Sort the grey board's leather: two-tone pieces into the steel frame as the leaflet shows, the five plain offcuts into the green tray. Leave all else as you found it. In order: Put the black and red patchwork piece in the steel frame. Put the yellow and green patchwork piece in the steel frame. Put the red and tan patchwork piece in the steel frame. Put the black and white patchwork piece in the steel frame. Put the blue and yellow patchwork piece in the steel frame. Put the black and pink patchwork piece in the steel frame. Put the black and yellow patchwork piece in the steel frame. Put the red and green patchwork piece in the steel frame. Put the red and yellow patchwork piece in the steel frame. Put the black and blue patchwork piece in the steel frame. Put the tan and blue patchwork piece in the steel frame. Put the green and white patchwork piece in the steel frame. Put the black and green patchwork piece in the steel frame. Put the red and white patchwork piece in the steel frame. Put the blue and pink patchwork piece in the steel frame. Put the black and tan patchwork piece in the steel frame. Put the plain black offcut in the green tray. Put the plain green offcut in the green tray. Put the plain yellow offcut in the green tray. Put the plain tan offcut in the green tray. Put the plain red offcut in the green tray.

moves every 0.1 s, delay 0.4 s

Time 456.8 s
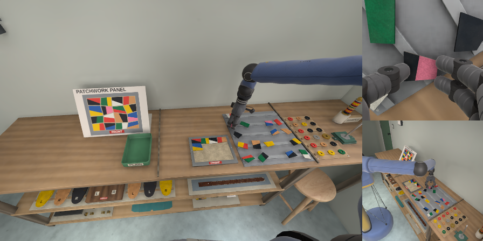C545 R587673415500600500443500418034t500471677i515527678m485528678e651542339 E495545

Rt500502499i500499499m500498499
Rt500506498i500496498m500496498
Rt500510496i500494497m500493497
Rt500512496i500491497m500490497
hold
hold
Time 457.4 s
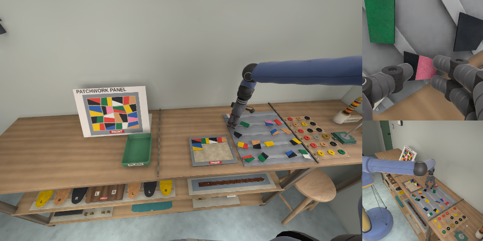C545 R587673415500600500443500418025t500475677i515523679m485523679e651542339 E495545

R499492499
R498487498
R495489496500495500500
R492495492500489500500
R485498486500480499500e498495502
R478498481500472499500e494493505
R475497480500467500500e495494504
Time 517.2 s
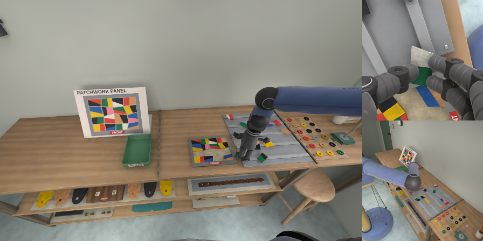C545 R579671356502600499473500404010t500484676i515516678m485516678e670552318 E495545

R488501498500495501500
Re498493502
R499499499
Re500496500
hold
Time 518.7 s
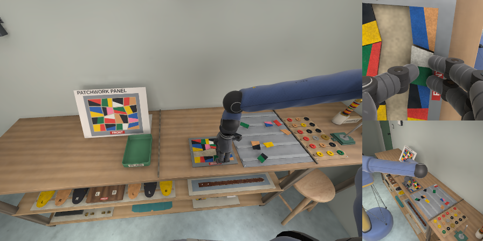C545 R552674354502600499509499400010t500484676i515516678m485516678e650550342 E495545

R500501500
R499501500
R498502499
hold
hold
R500499498
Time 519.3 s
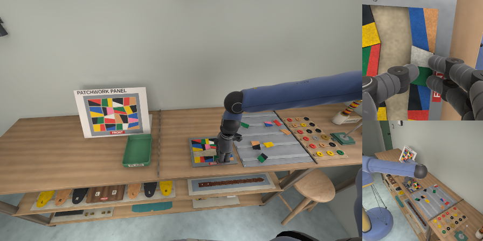C545 R553675354501600499508499400010t500484676i515516678m485516678e650551341 E495545

R500499497
hold
hold
hold
hold
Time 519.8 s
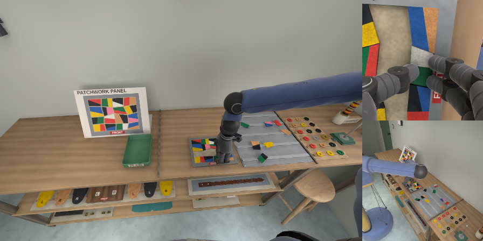C545 R553676354501600499508499400010t500484676i515516678m485516678e650552341 E495545

hold
R498498499
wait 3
Rt500508497i500493498m500493498
Rt500503498i500497499m500497499
Rt500497500i500502500m500502500
Rt500495500i500503500m500503500
Ri500504500m500504500
hold
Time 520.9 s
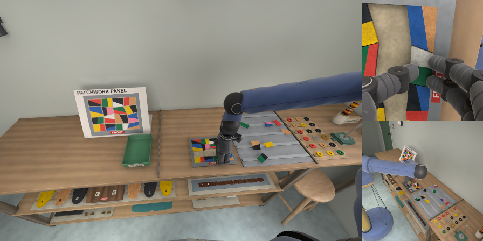C545 R552676354501600499508499400010t500484676i515516678m485516678e650552341 E495545

Rm500501500
hold
R499496498
R499491498
R501486499500502500500e505491495
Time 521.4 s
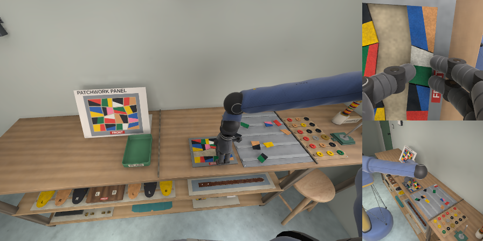C545 R552676354501600499508499400019t500479676i515520678m485520678e650552341 E495545

R506483499500507500500e509489491
R513483499500516500500e516493484
R522485500500527500500m500501500e522496477
R528490499500535500500e526500472
R531494500500538500500e528501469
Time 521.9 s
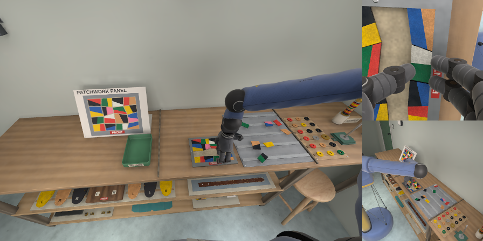C545 R553671354501600499505499400019t500479676i515520678m485520678e651548340 E495545

R532498500500539500500e527504468
R531499500500540500500e524504469
R531499500500540499500e523504470
R532499500500539499500e524502468
R532499499501539500500
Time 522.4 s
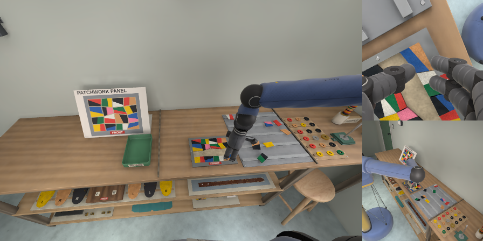C545 R567667354500600499449499414019t500479676i515520678m485521678e663547328 E495545

R532498499501539500500
R532499499500539500500
R532499500500540500500
R531499500500540500500
R531498500500540500500
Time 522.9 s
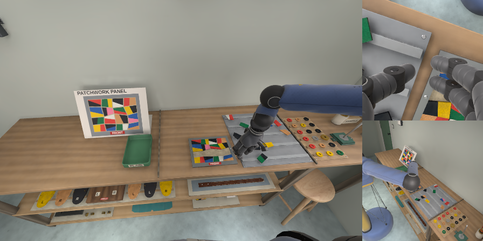C545 R585668354500600500404500473019t500479676i515520678m485521678e675549311 E495545

R531498500500539499500
R530498500500536499500
R524499499500530500500
R516499499500520500500
R508498499500511499500
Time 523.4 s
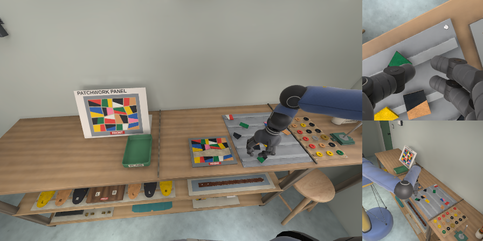C545 R603668355499600500412500547019t500479676i515520678m485521678e684552294 E495545

Re501495497
R499498500501501500500
R499499499
hold
R499501499
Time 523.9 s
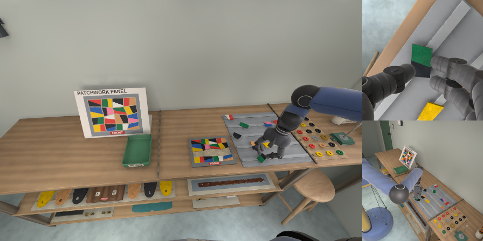C545 R612668355500600500438500578019t500479676i515520678m485521678e687553285 E495545

R499507500
R499512499
R498513499500499500500e499501504
R498511499
R499507499
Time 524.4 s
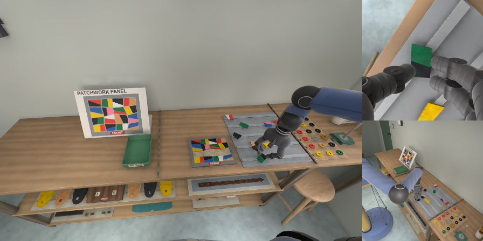C545 R612669355500600500438499579019t500479676i515520678m485521678e688552285 E495545

R499504499
hold
hold
Rt500504500i500496500m500496500
Ri500495500m500495500
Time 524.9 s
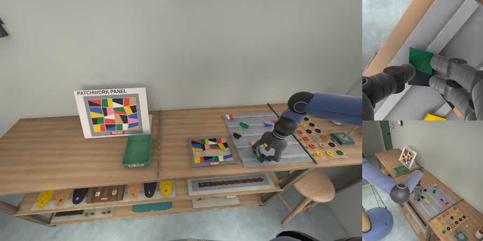C545 R612675355500600500437500578019t500479676i515520678m485521678e687553287 E495545

Rt500504500
Rt500504500i500495500m500495500
Rt500499500i500499500m500499500
Rt500503499i500497499m500497499
Rt500507497i500495498m500495498
Rt500510496i500493497m500493497
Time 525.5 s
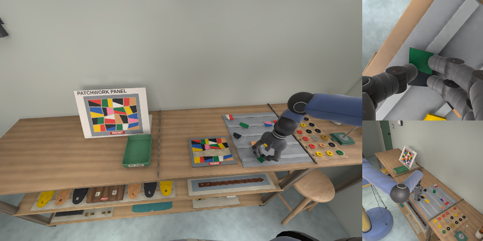C545 R612675355500600500437500578013t500481676i515517678m485517678e687553287 E495545

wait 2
R499492498
R498487499500499500500
R493489500500495500500
R485495500500489499500
R473498501500478499500
R461498502500468500500
R455498502500463500500
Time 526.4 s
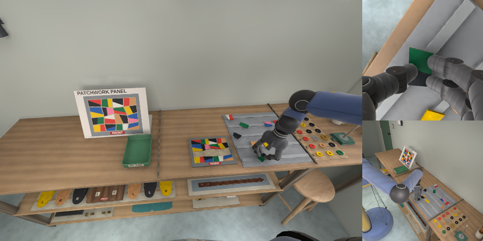C545 R612672355500600500436499577012t500482676i515516678m485516678e687553286 E495545

R453499502500461500500
R452499502500460500500
R452498502500460500500
R452498502500460500500
R452498502500461500500
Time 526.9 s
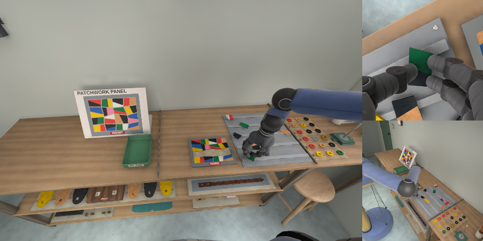C545 R594672356500600500406500534012t500482676i515516678m485516678e681553300 E495545

R452498502500461500500
R452499502500460500500
R452499502500460500500
R452498502500461501500
R452498502500460501500
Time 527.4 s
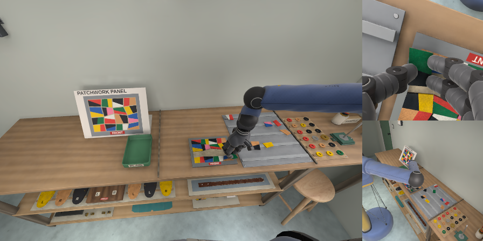C545 R568672358500600500409500459012t500482676i515516678m485516678e666554324 E495545

R453499502500460500500
R455503502500463500500
R458506502500466501500
R469506501501474501500
R481504500501484501500
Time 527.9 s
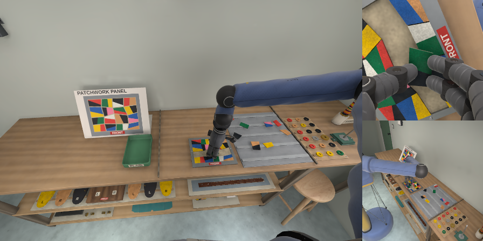C545 R542672360500600499463499407012t500482676i515516678m485516678e645555345 E495545

R491501499500492501500
R497499499500498500500
hold
hold
R499500500e500496500
